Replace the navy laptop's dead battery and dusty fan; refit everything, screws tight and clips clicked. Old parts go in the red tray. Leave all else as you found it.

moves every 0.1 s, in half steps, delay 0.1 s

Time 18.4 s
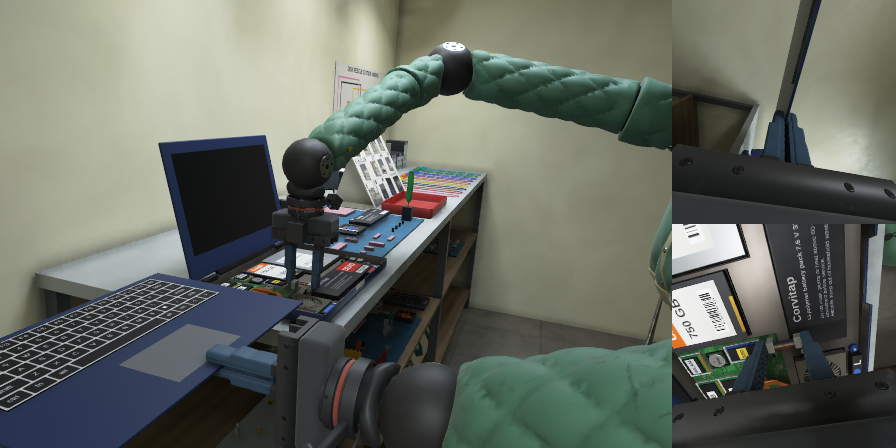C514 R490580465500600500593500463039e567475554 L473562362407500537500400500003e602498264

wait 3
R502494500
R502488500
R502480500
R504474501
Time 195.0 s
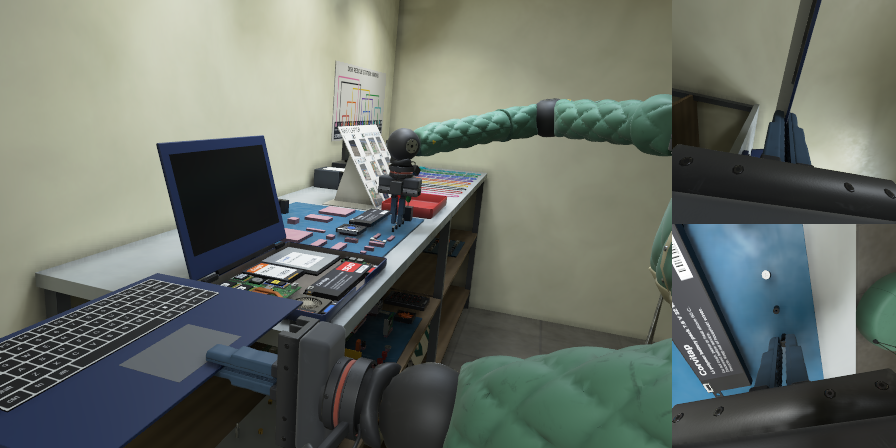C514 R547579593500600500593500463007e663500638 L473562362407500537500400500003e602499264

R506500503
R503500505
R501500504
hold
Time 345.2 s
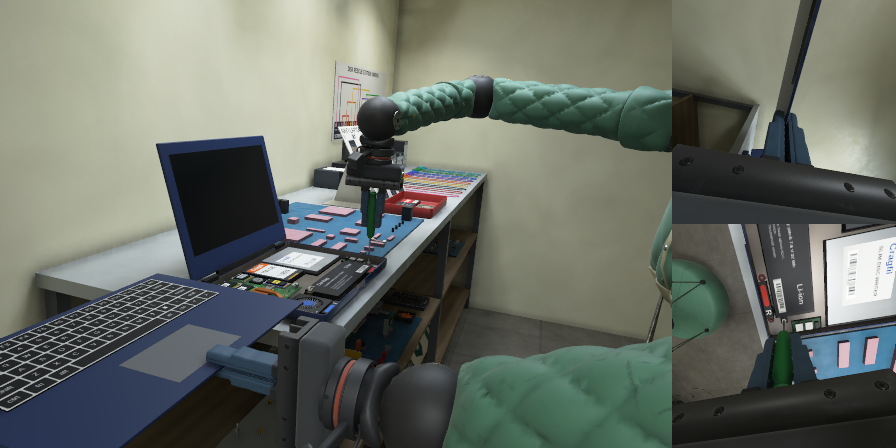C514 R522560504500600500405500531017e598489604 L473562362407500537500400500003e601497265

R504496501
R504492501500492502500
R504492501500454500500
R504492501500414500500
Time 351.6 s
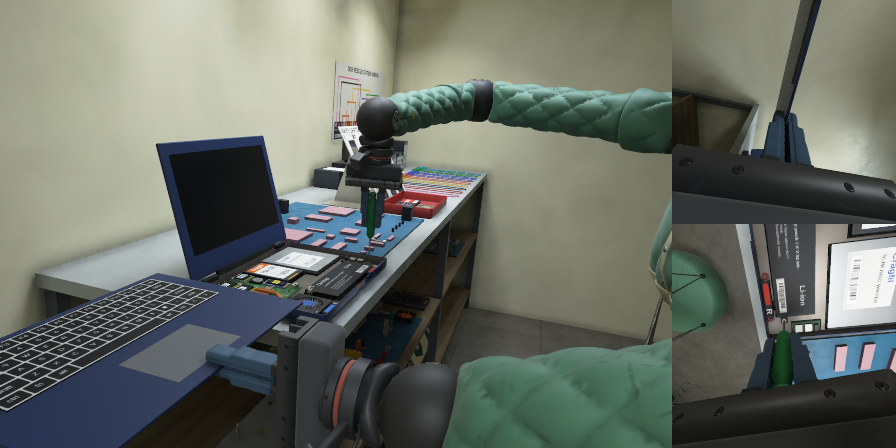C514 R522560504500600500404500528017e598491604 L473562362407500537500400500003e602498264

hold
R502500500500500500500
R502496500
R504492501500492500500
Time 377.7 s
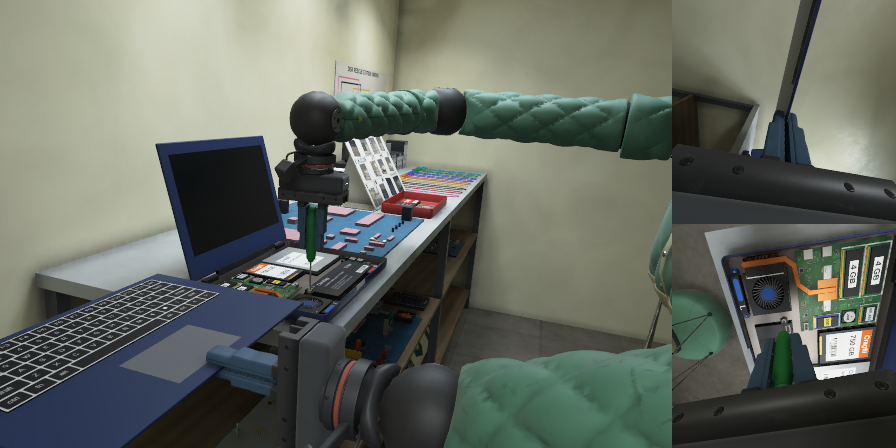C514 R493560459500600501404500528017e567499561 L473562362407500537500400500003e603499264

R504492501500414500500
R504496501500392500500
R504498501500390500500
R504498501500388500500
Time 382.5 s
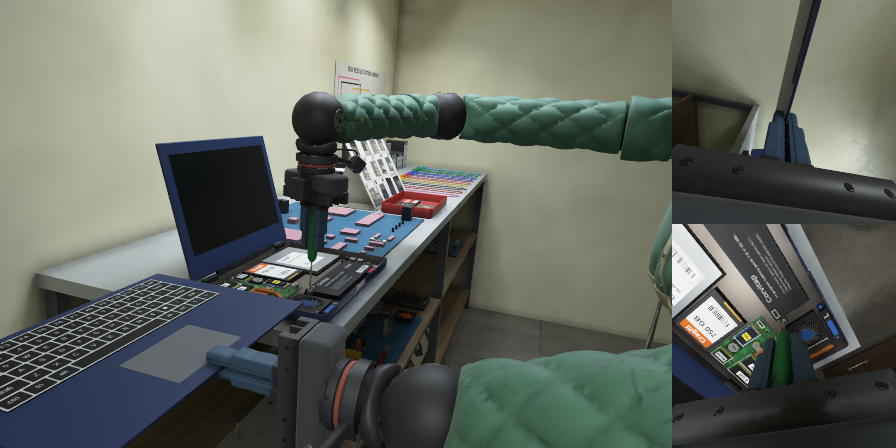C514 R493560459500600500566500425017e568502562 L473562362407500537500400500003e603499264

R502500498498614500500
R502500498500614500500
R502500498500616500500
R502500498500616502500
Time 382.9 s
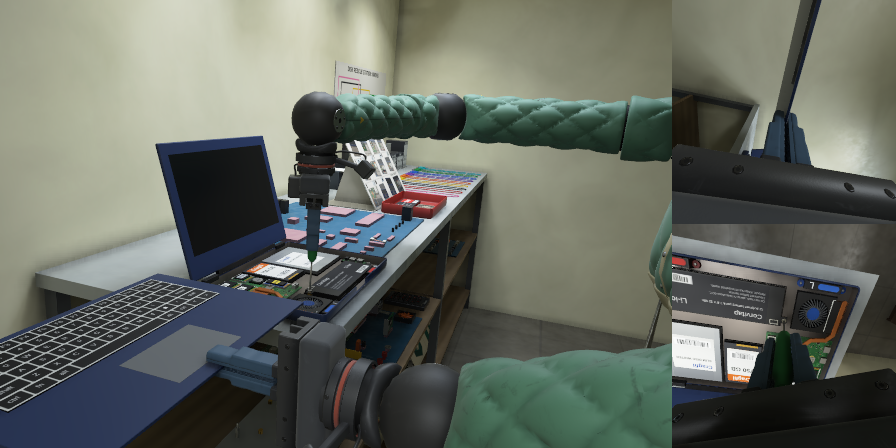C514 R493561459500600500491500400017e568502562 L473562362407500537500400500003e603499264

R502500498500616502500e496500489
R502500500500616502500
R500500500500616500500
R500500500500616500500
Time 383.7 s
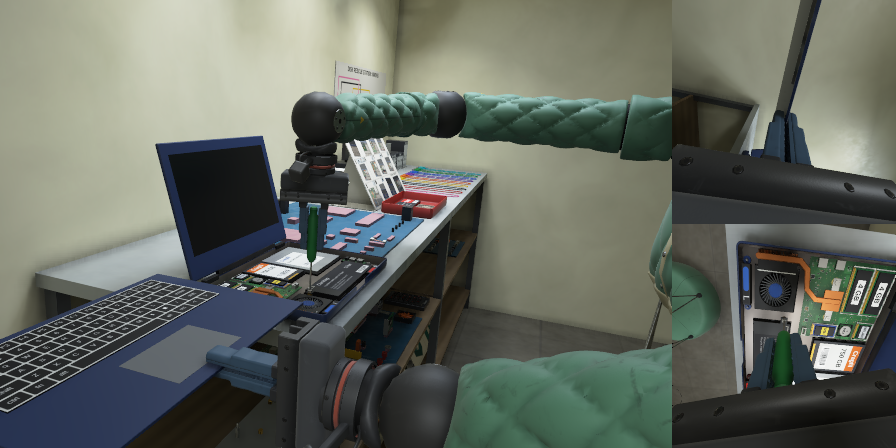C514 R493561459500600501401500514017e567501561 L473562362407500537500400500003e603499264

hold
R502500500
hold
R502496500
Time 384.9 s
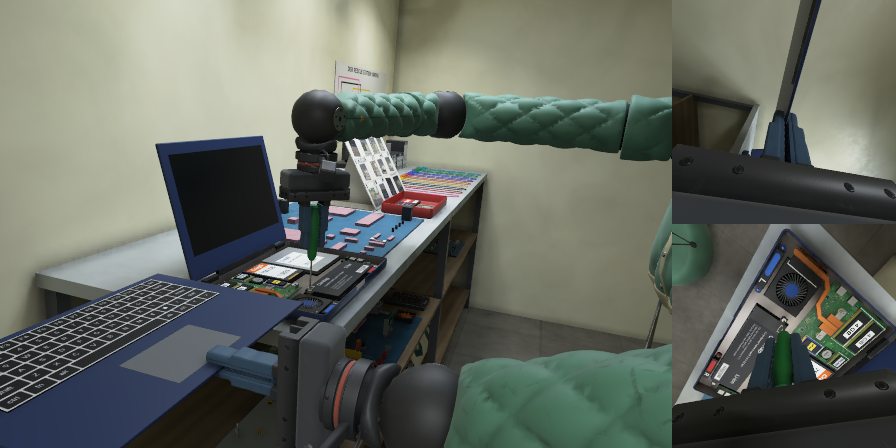C514 R493560459500600500416500445017e567501561 L473562362407500537500400500003e603499264

R504498503500386502500
R504498503500390500500
R504496501500390500500
R504496501500386500500
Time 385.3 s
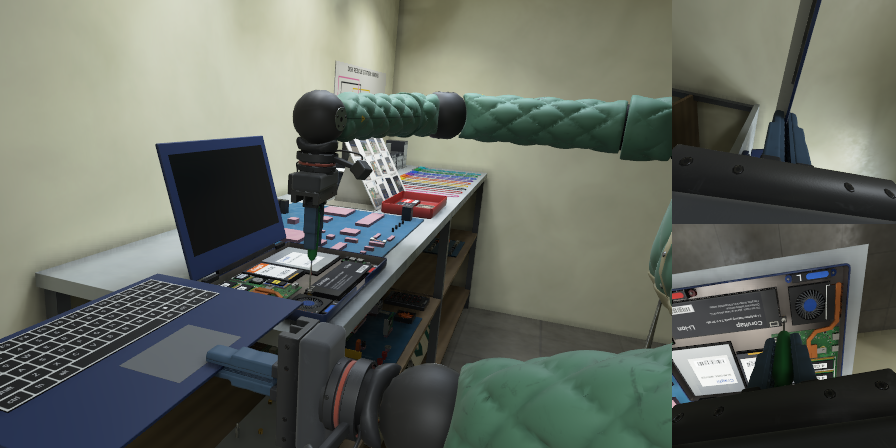C514 R493560459499600500482500402017e568502562 L473562362407500537500400500003e603499264

R504496503500386500500
R504498503500386500500
R502498502498388500500
R502498500500388500500
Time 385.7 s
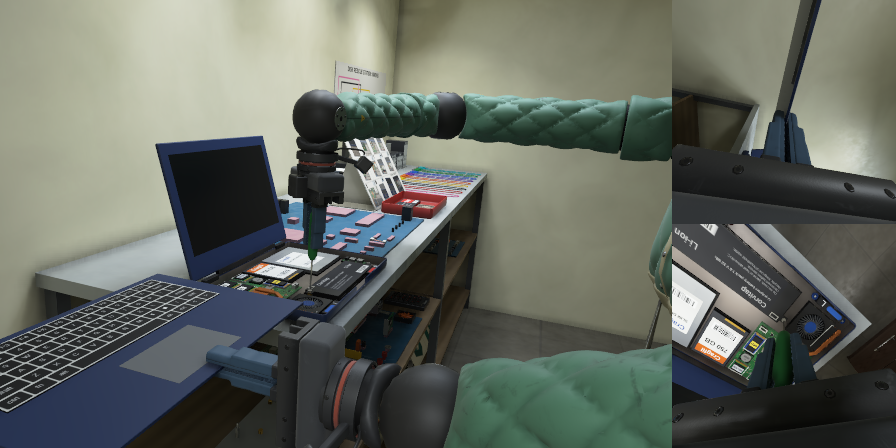C514 R493560459500600500559500419017e568502562 L473562362407500537500400500003e603499264

R502496502500388500500
R502496500500386500500
R502496502500386500500
R502496500500388500500
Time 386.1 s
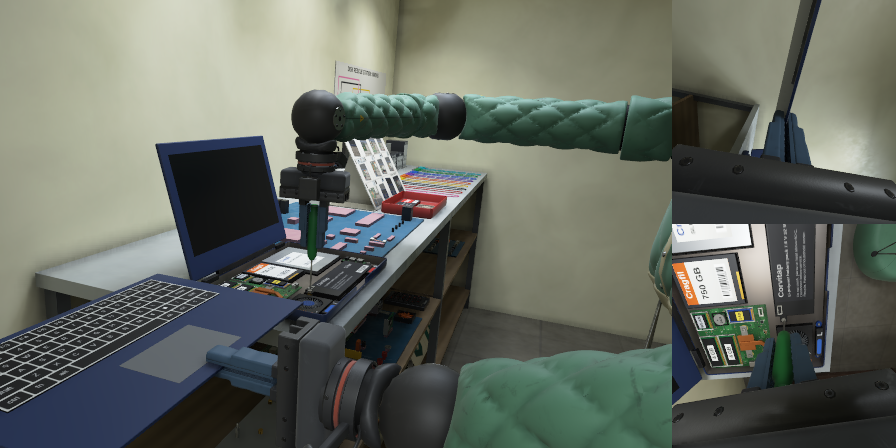C514 R493560459500600500599500487017e568502562 L473562362407500537500400500003e603499264

R502496502500388500500
R502498502500388500500
R502498502500388500500
R502496500500388500500
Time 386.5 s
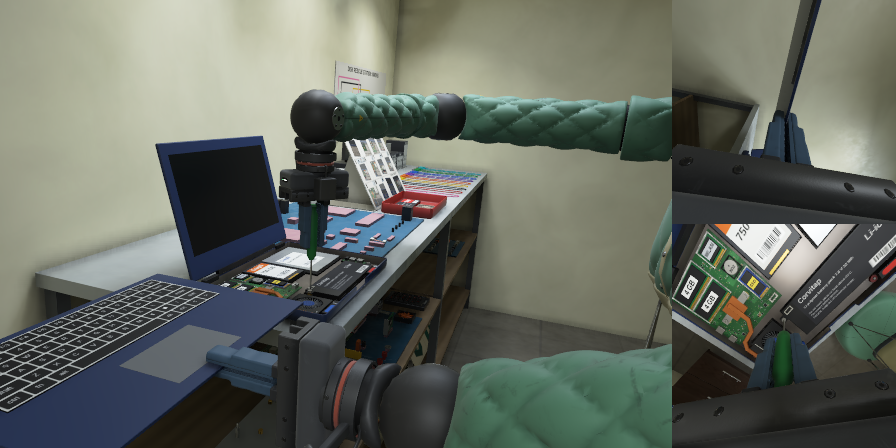C514 R493560459501600500578500562017e568502562 L473562362407500537500400500003e603499264

R502496500500386500500
R502496500500388500500
R504496501500386500500
R504496501500388500500
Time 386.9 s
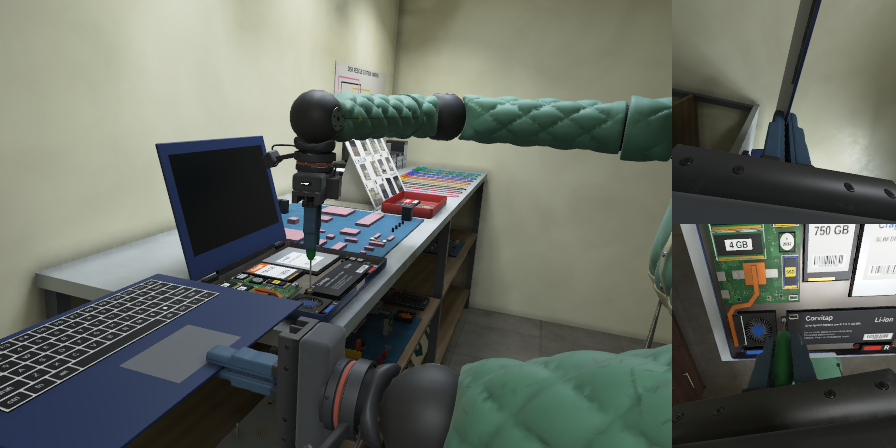C514 R493560459501600500509500600017e567502561 L473562362407500537500400500003e603499264

R502496500500388500500
R502498500500402500500
R502504500500440500500
R504506501500494500500
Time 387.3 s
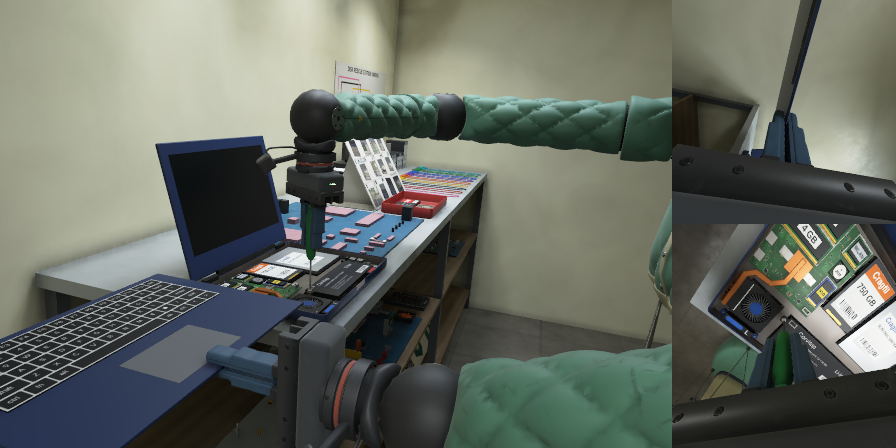C514 R493560459500600501436500577017e567502561 L473562362407500537500400500003e603499264

R504504503500550500500
R504502503500592500500
R504502503500610500500
R504502503500612500500
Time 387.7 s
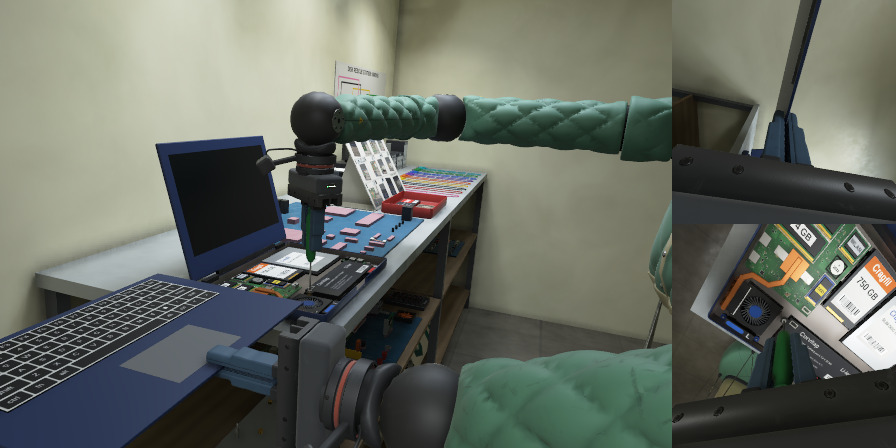C514 R493561459500600500458500591017e567503562 L473562362407500537500400500003e603499264

R504502503500614500500
R504502503500616498500
R504500501500616498500e494502487
R506500501500616500500
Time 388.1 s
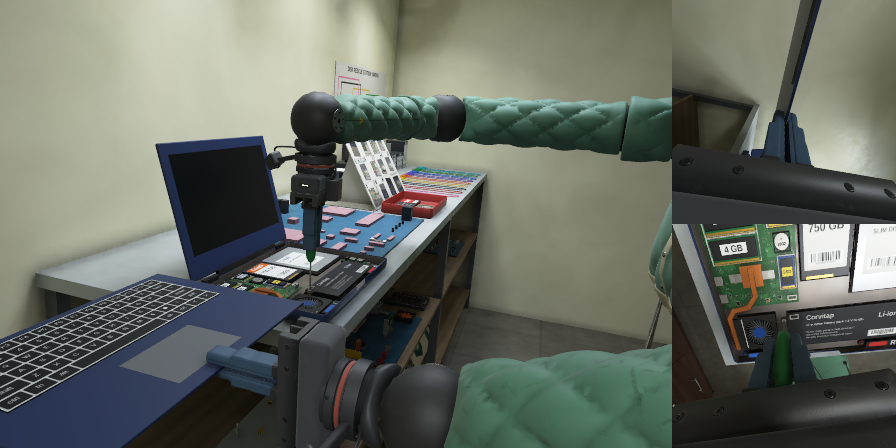C514 R493561459500600500526500597017e567503562 L473562362407500537500400500003e603499264

R506500501500616500500
R506500501500614500500
R504500501498612500500
R504500501498614500500
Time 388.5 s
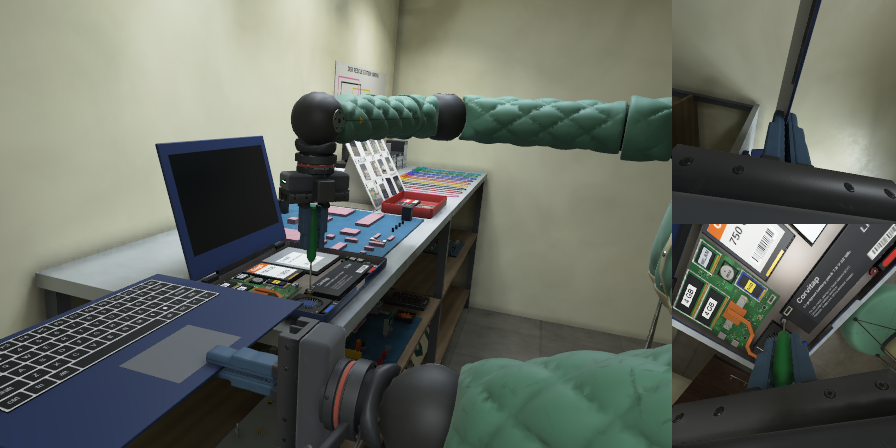C514 R493561459500600500592500539017e568503562 L473562362407500537500400500003e603499264

R504500499498616500500
R504500499500612500500
R504500499500614500500
R504500499500614500500
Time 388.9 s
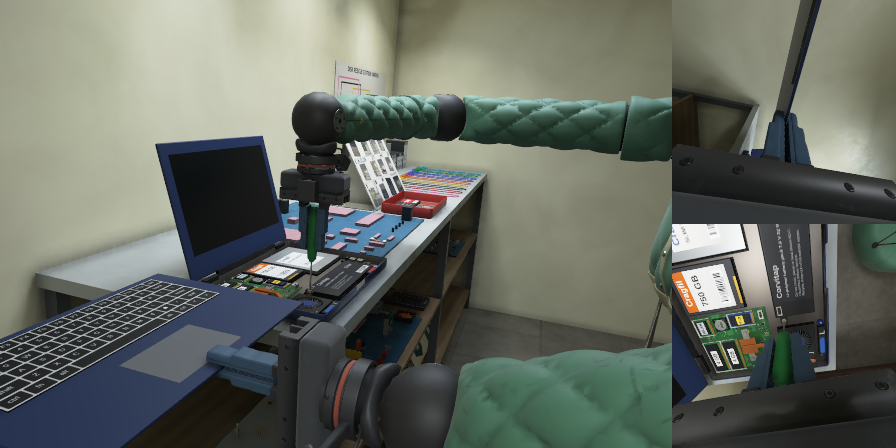C514 R493561459500600500592500460017e568503562 L473562362407500537500400500003e603499264

R504500499498616500500
R504500499498616500500
R502500498498614500500
R502500498500616500500
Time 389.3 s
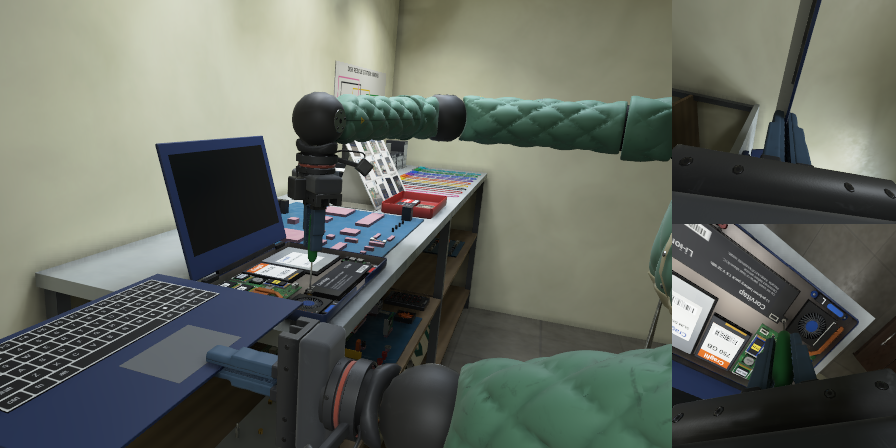C514 R493561459500600500535500406017e568503562 L473562362407500537500400500003e603499264

R502500498500616500500
R502500498500616502500
R502500498500614502500e494502489
R502500500500612502500
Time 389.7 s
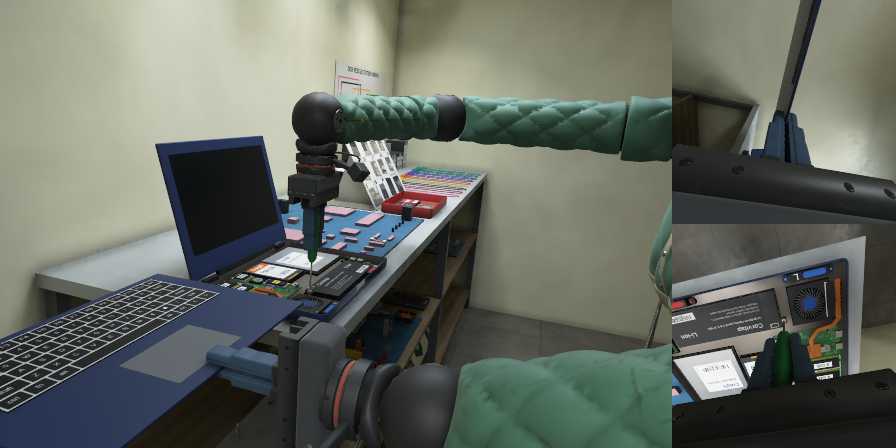C514 R493561459500600500455500410017e567503562 L473562362407500537500400500003e603499264

R502500500498614500500
R500500500498614500500
R502500500500612500500
R502500500500614502500
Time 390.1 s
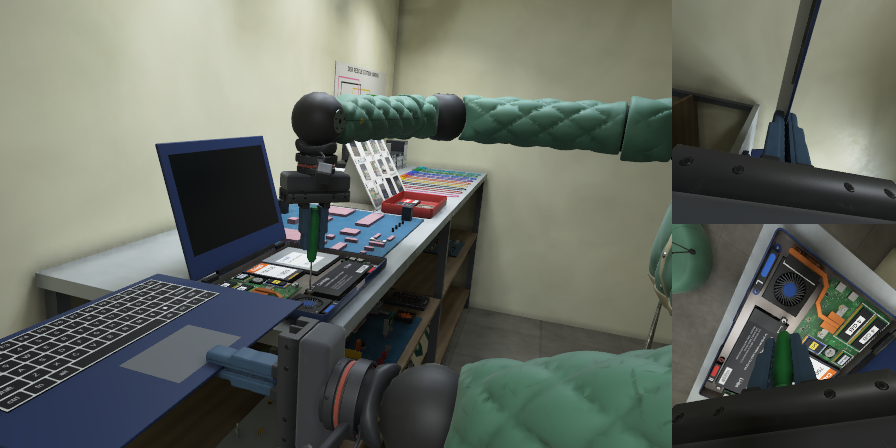C514 R493561459500600500408500460017e567503561 L473562362407500537500400500003e603499264

R502500500500586502500
R502500502500544500500
hold
hold
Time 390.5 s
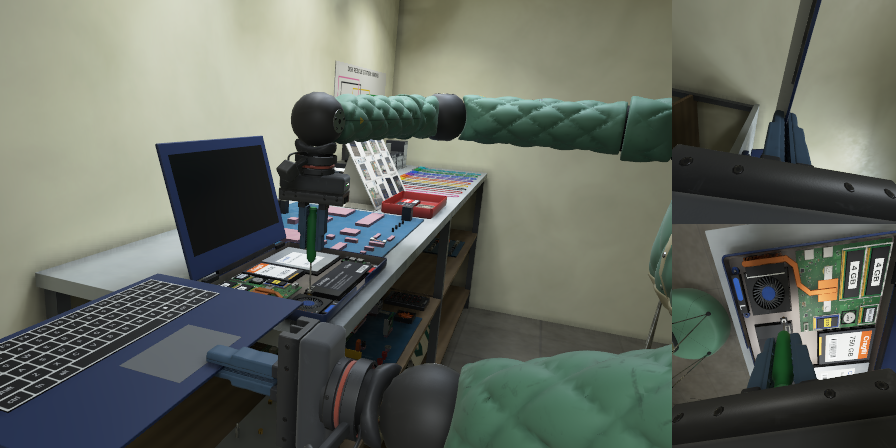C514 R493561458500600501404500527017e567503561 L473562362407500537500400500003e603499264

hold
R502496500
R502492500500492500500
R504492501500456500500
R504492503500414500500
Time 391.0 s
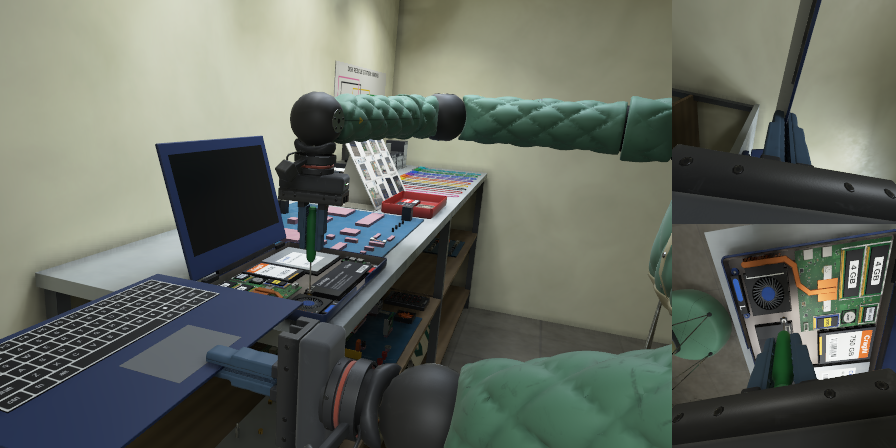C514 R493560458500600501403500526017e567502561 L473562362407500537500400500003e603499264

R504494503498392500500
R504496501498390500500
R504498501500388502500
R504496501500388502500
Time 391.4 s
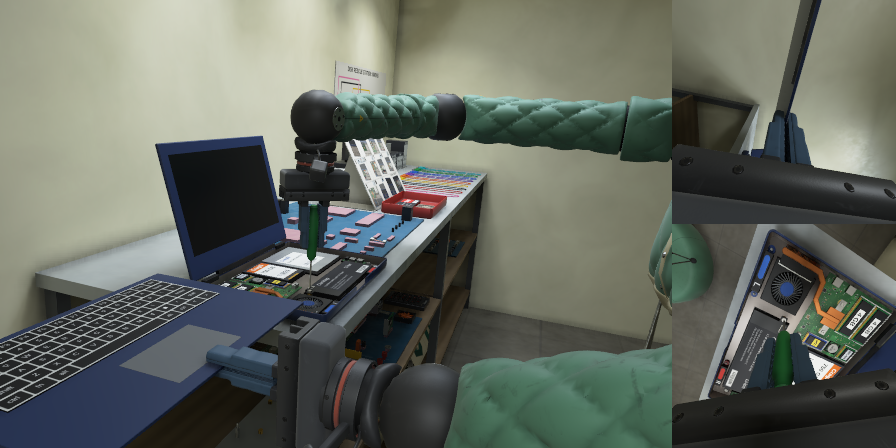C514 R493560459500600500409500458017e567503561 L473562362407500537500400500003e603499264

R504496501500388500500
R504496501500386500500
R504498501500388500500
R504496503500388500500
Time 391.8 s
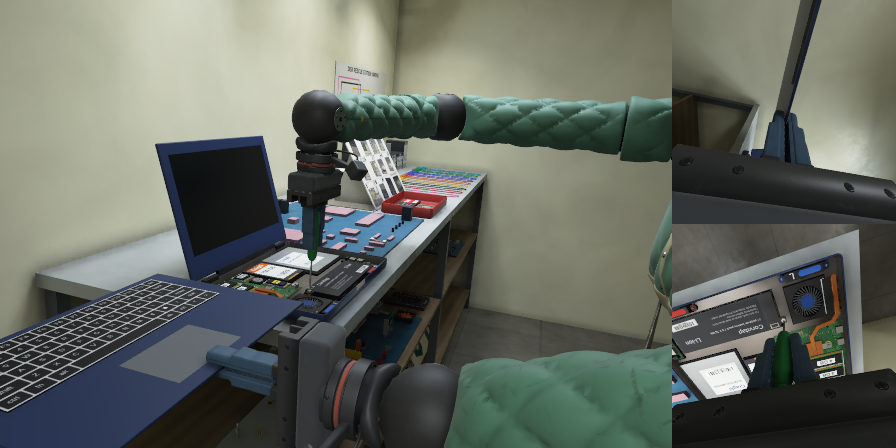C514 R493560459500600500467500406017e567503562 L473562362407500537500400500003e603499264

R504496503500386500500
R504496503498386500500
R504498503498390500500
R502498502500388500500
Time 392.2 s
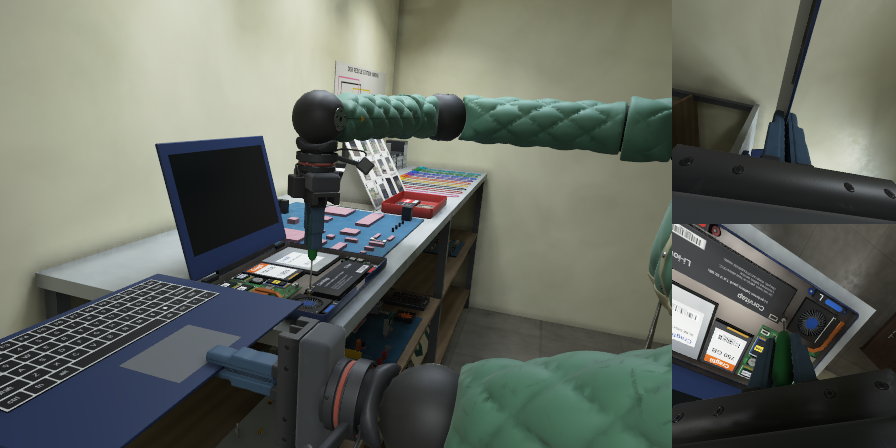C514 R493560459500600500545500411017e568503562 L473562362407500537500400500003e603499264

R502496500500386502500
R502496500500388500500
R502496502500388500500
R502496502500388500500
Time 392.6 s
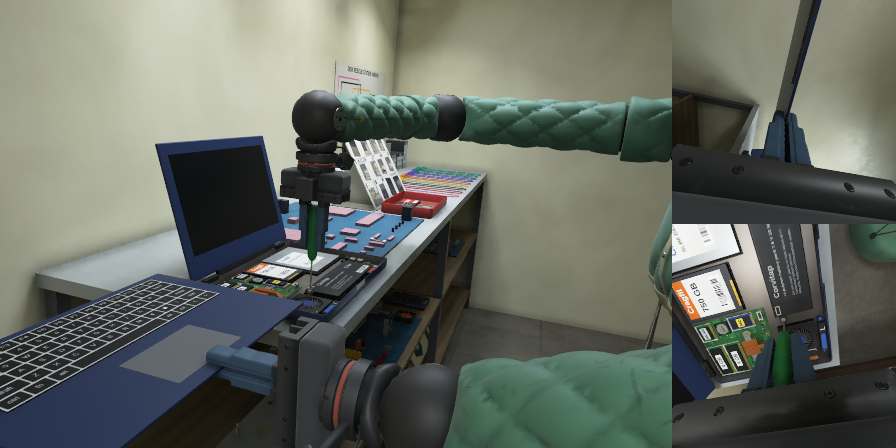C514 R493560459500600500596500471017e568503562 L473562362407500537500400500003e603499264

R502496502500388500500
R502496500500386500500
R502496500500388500500
R502496500500386500500
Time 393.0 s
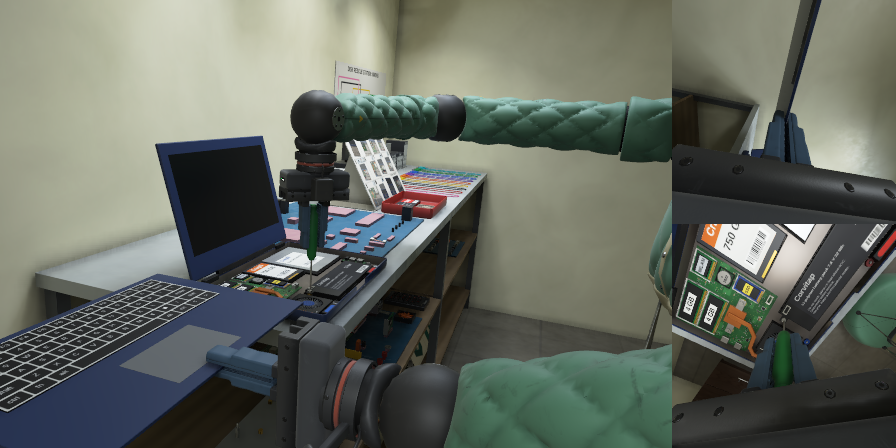C514 R493560459501600500587499549017e568503562 L473562362407500537500400500003e603499264

R502498500500390500500
R502498500500388500500
R502496500500386500500
R502496500500386500500
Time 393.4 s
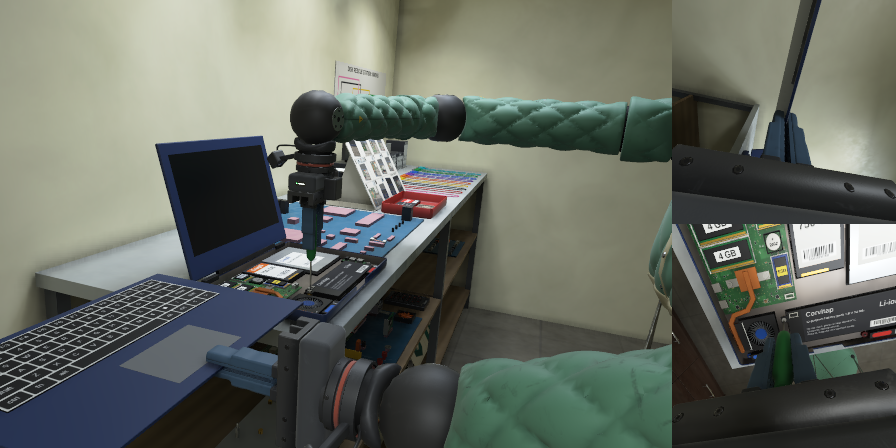C514 R493560459501600500525499597017e567503561 L473562362407500537500400500003e603499264

R504496501500388500500
R504498501500388500500
R502498502500410500500
R502504500500452500500
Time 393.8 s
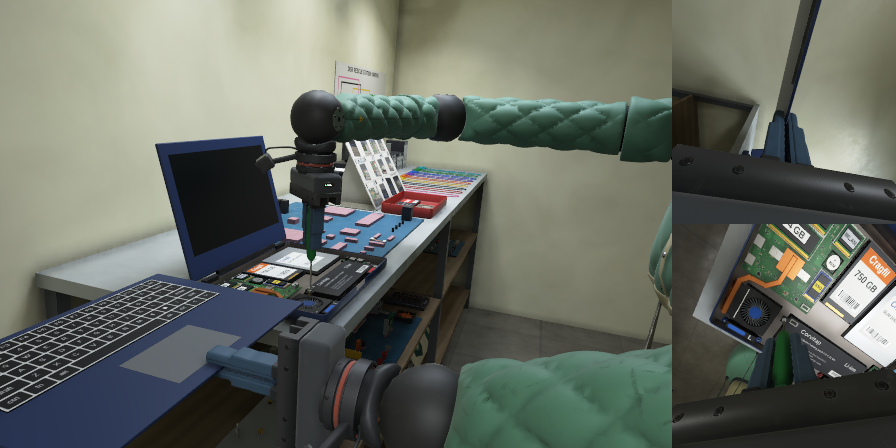C514 R493560459500600501447500585017e567503561 L473562362407500537500400500003e603499264

R502506500500506500500
R504502501500560500500
R504502503500598500500
R504502503500612500500
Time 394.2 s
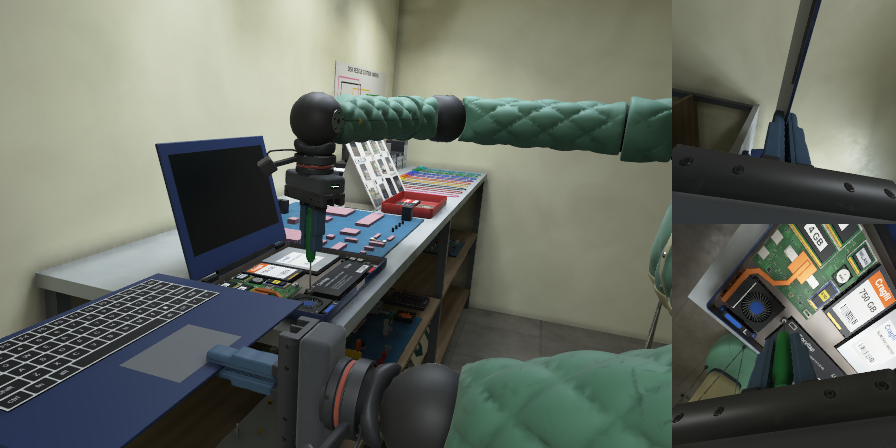C514 R493561459500600501444500583017e567503561 L473562362407500537500400500003e603499264

R504502503500614500500
R504502503500616500500
R504502503500614500500
R506502503498614500500e497504493
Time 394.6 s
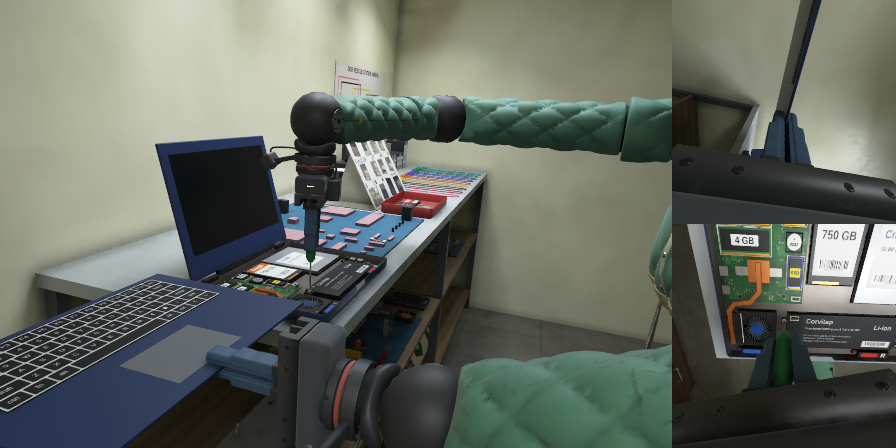C514 R493561459500600501521499598017e567504561 L473562362407500537500400500003e603499264

R506502503498616500500
R506502501500614498500
R504502501500614498500
R504502499500616498500
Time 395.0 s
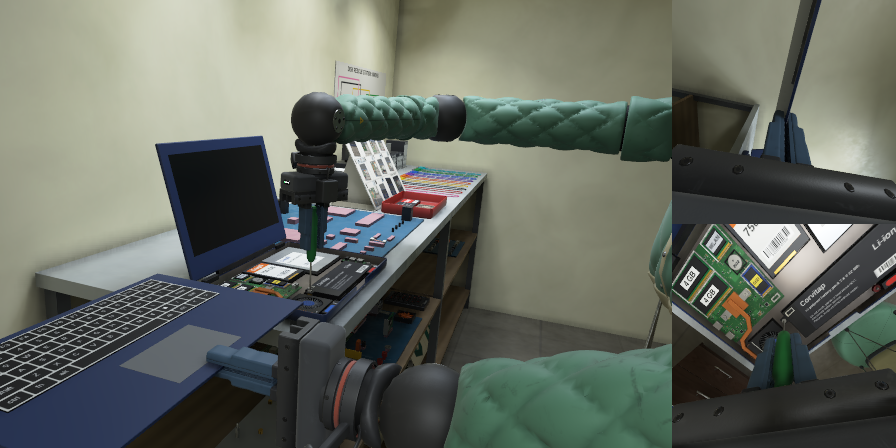C514 R493561459500600499579500562017e568503562 L473562362407500537500400500003e603499264

R506502501498616500500
R506502499500614500500
R504502499500614500500
R504502499500614500500
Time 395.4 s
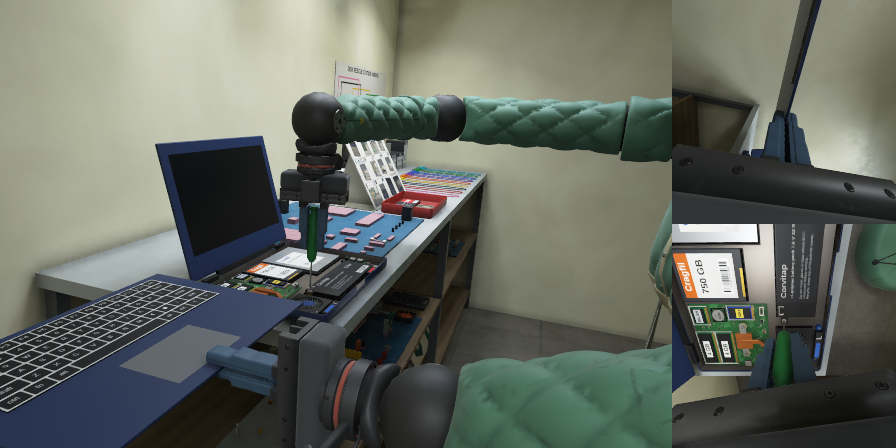C514 R493561459500600500597500475017e568503562 L473562362407500537500400500003e603499264

R504502499498614500500
R504502499498614500500
R504500499500616500500
R502500498500616500500
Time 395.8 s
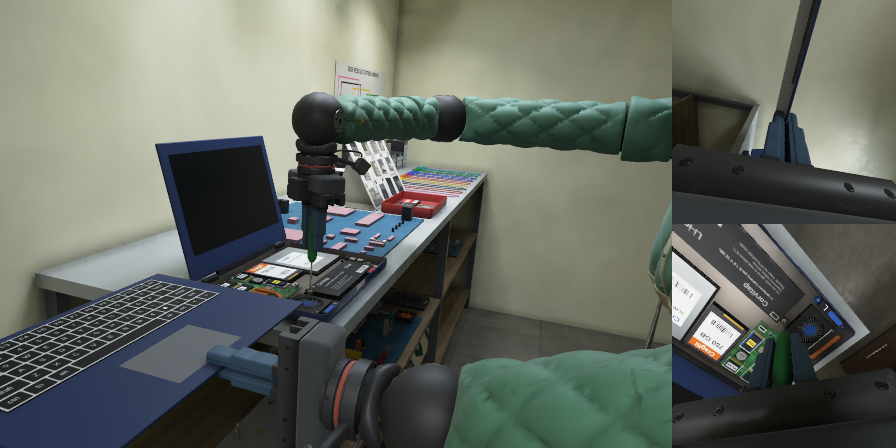C514 R493561459500600500550500413017e568504562 L473562362407500537500400500003e603499264

R502500498498614502500
R502500498500614502500
R502500498500616502500
R502500500498614502500
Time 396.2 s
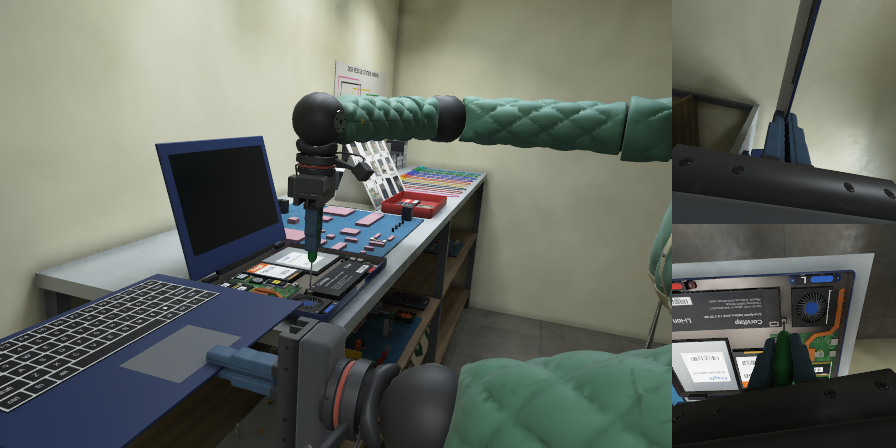C514 R493561459500600501471500404017e567504562 L473562362407500537500400500003e603499264

R502500500498616502500
R502500500498614500500
R500500500500616500500
R502500500500616500500
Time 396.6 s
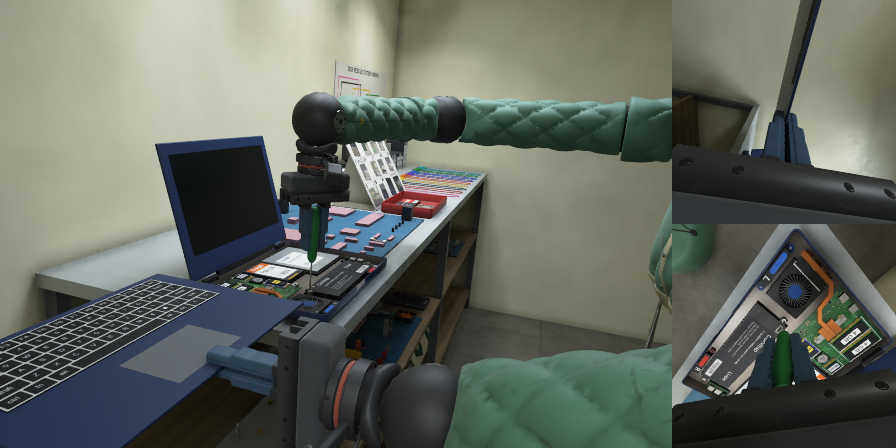C514 R493561459500600500411500454017e567504562 L473562362407500537500400500003e603499264

R502500500500612500500
R502500502500580502500
R502500502500534500500
R502500502500510500500
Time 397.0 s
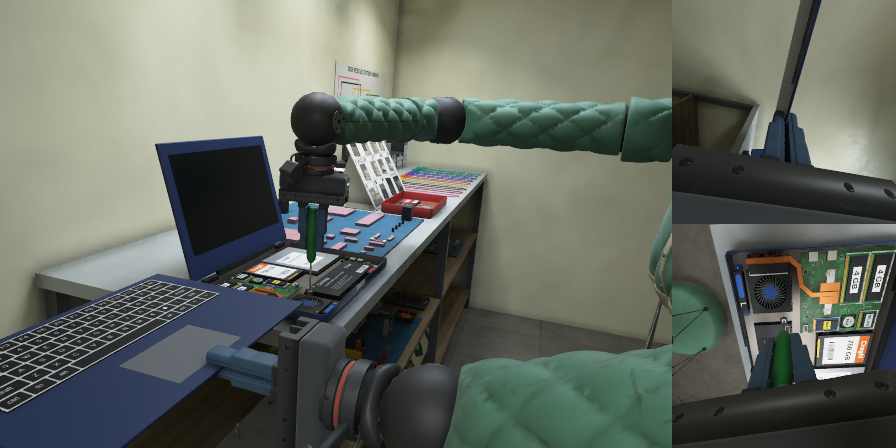C514 R493561459500600501403500524017e567505561 L473562362407500537500400500003e603499264

hold
hold
R504496501
R504492501500498500500
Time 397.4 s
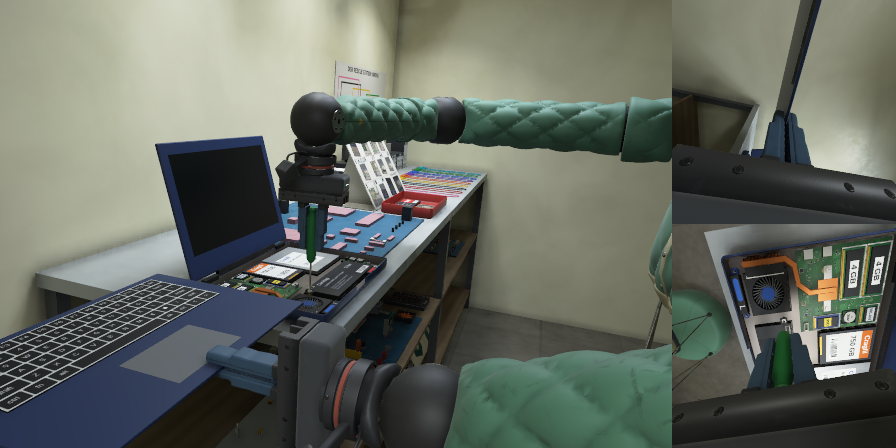C514 R493561459500600501404500528017e567505561 L473562362407500537500400500003e603499264

R502492500500464500500
R502492500500422500500
R504494501500396502500
R504494501498388502500
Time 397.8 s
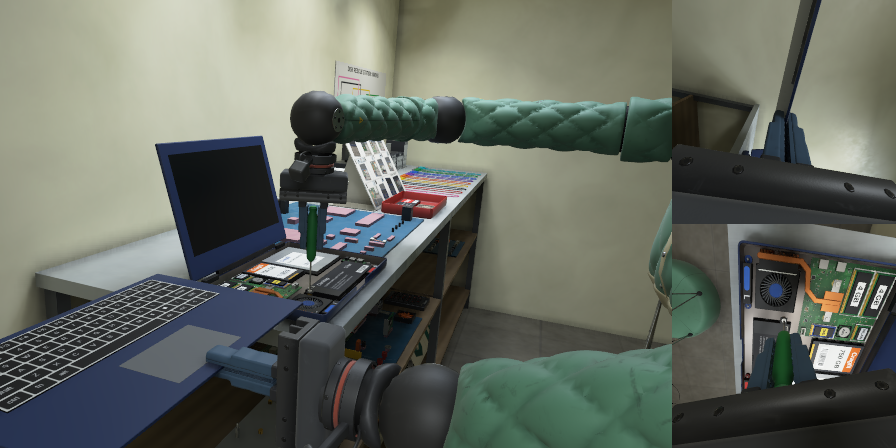C514 R493560458500600501400500502017e567504561 L473562362407500537500400500003e603499264

R504496503500388500500
R504498503500388500500
R504498501500388500500
R504496501500386500500
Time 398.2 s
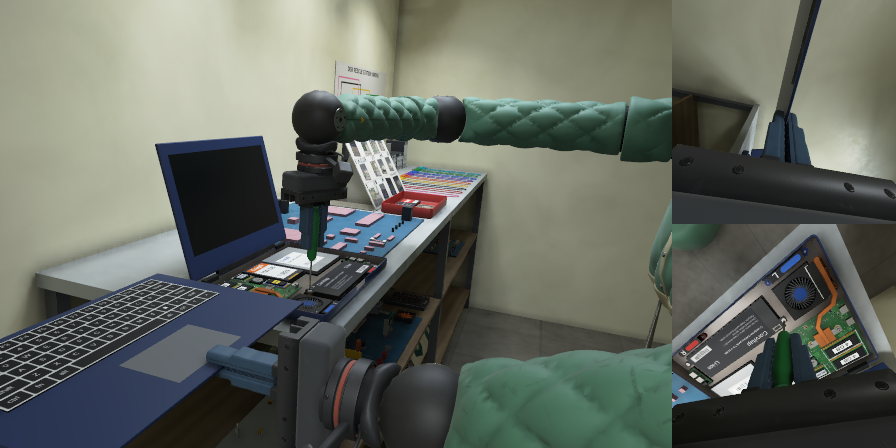C514 R493560459500600500437500423017e567504562 L473562362407500537500400500003e603499264

R504496501500386500500
R504496503500386500500
R504496503500388500500
R504496503500388500500
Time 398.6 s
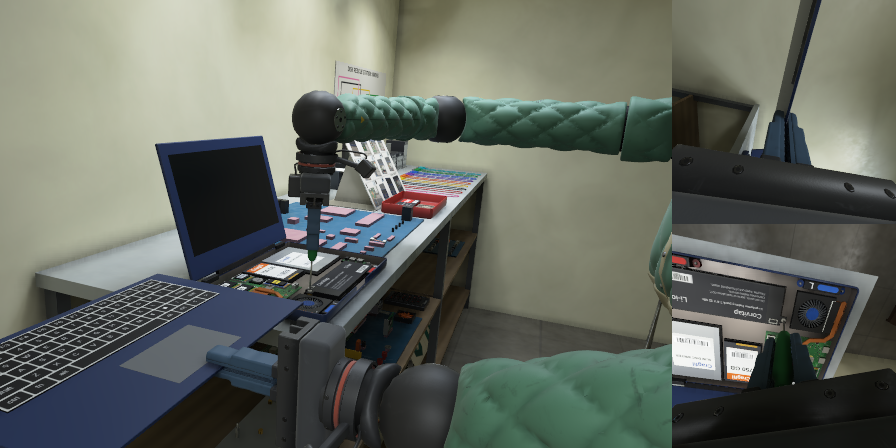C514 R493560459500600500513500401017e568504562 L473562362407500537500400500003e603499264

R504496503498388500500
R502498502498388500500
R502498502500386500500
R502496500500386502500
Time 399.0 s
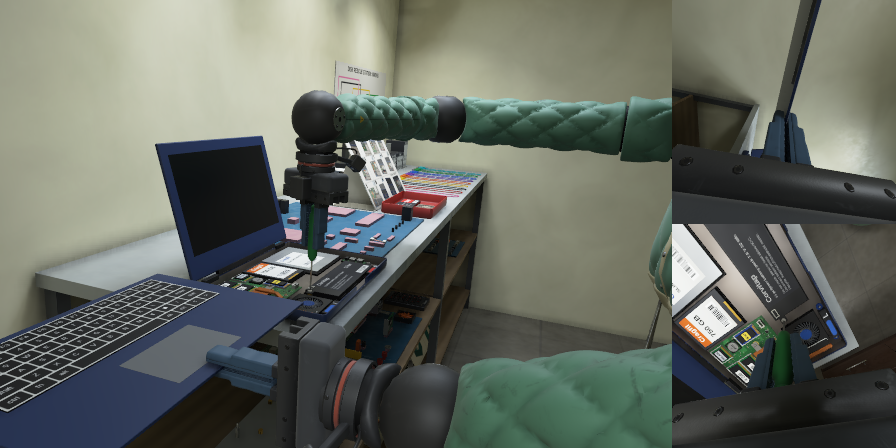C514 R493560459500600499580499441017e568504562 L473562362407500537500400500003e603499264

R502496500500388500500
R502496502500386500500
R502496500500388500500
R502496502500386500500
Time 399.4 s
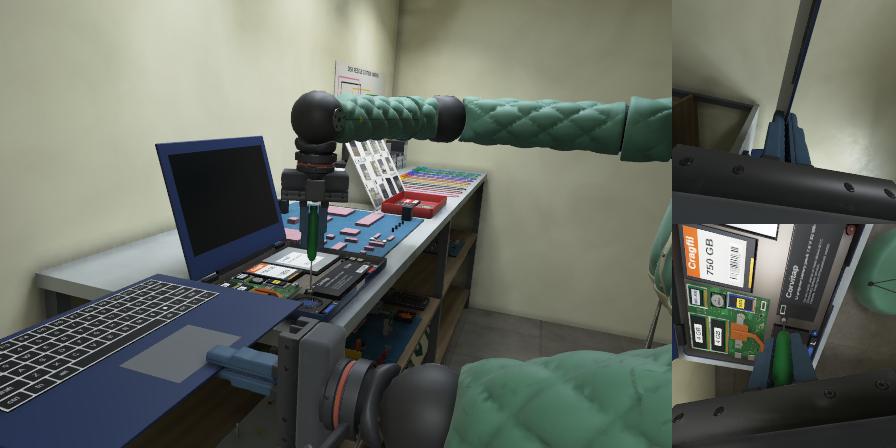C514 R493560459500600500598500518017e568504562 L473562362407500537500400500003e603499264

R502496500500388500500
R502498500500390500500
R502502500500422500500
R504508503500466500500
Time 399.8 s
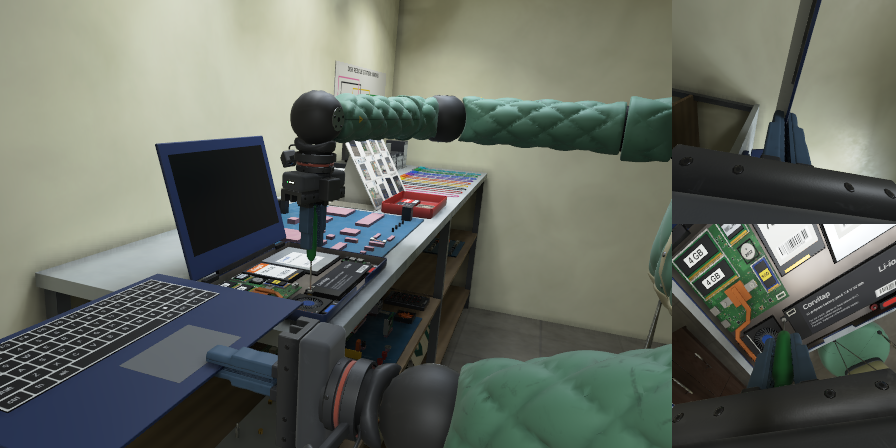C514 R493560459500600500558500582017e567504562 L473562362407500537500400500003e603499264

R504508503
hold
hold
R504506501500546498500
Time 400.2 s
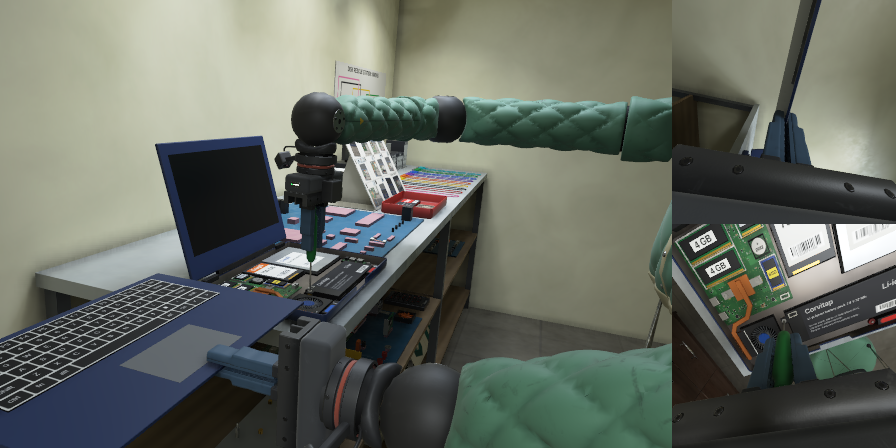C514 R493561459500600500552500586017e568504562 L473562362407500537500400500003e603499264

R504508501500592498500
R504508501500614498500
R506508501498614500500
R506508501498614500500
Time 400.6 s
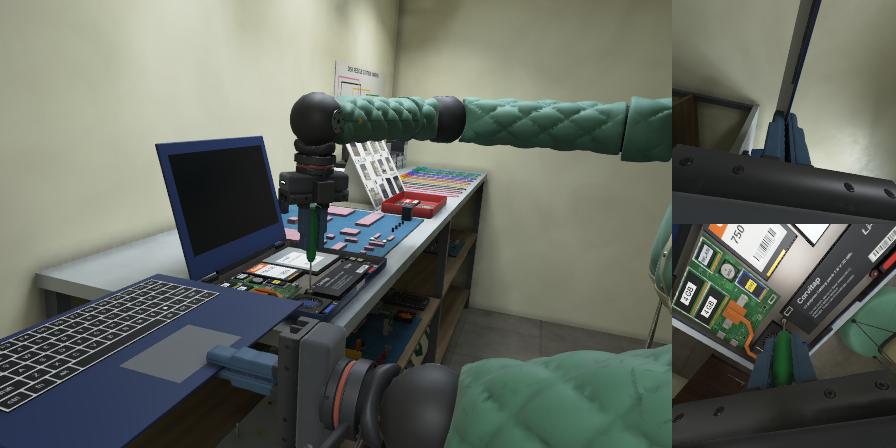C514 R493561459501600500591499541017e567504561 L473562362407500537500400500003e603499264

R506508501498614500500
R504508499500612500500
R504508499500614500500
R504508499498616500500
